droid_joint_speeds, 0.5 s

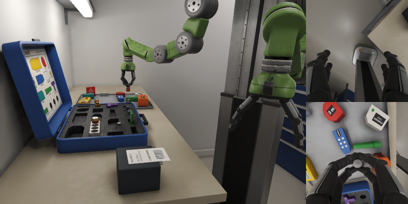R joints 88 17 40 47 133 131 -91, 100 -718 975, 0 -1 -100, -72 69 -1, 0, tips 19 -4 146, 18 8 146, -18 7 146, -18 -4 146. L joints 6 -47 81 83 70 -159 165, 369 229 1026, 0 0 -100, 19 -98 0, 126, tips 18 74 147, 18 -74 147, -18 -74 147, -18 74 147. Torso joints 819. Base. Camera 907 395 1225, -66 -71 -26, -74 68 3

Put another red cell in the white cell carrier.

[-0.50, -0.81, 0.66, 0.36, -0.29, 0.40, -0.59, 1.00, 0.000, 0.000, 0.000, 0.000, 0.000, 0.000, 0.000, 0.000, 0.000, 0.000, 0.000, 0.000, -0.01, 0.00, 0.00, 0.00, 0.00, 0.00, 0.01, 0.00, 0.000, 0.000, 0.000, 0.000, 0.000, 0.000, 0.000, 0.000, 0.000, 0.000, 0.000, 0.000, 0.000, 0.000, 0.000, 0.000]
